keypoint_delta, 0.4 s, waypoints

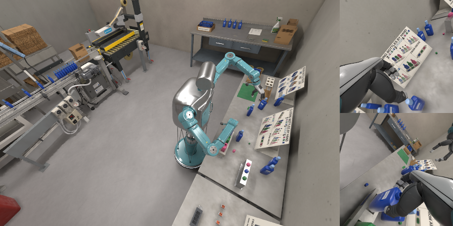R 498 1146 729, 11 99 -7, 56 -1 83, 55, tips 15 11 124, 22 81 125, 4 81 126. L 744 999 961, 0 100 0, -68 0 73, 48, tips 15 -15 124, 21 -78 125, 4 -78 125. Base. Camera 1308, -6 77 63, 100 7 0

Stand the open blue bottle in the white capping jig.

R499534500509500512492500488t501517498i500489499m500493499 L500500500497500503503500497t500500500i500500500 B500500500
